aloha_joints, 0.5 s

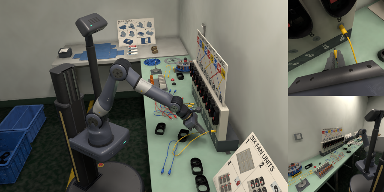R joints -19 35 82 8 22 -11, 642 208 74, 60 26 -75, 40 -92 0, 11. Torso joints 355. Base. Camera 1049 -874 956, -51 70 -49, 83 56 -6
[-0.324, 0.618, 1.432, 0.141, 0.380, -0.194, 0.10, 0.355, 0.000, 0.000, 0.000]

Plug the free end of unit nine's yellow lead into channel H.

[-0.303, 0.637, 1.442, 0.549, 0.420, -0.760, 0.00, 0.355, 0.000, 0.000, 0.000]
